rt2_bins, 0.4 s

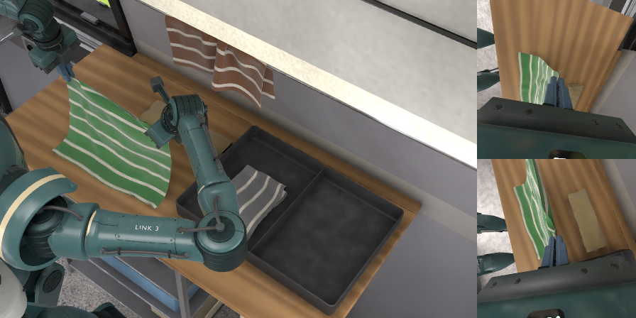R 424 -150 182, 16 54 -82, 99 -10 13, 2. L 423 151 188, 16 0 -99, 99 -1 16, 3. Base. Camera -254 -878 1290, 50 38 -78, 60 -80 0

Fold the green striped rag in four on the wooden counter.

0 144 128 116 126 121 123 255 144 128 116 127 119 128 252 128 128 128
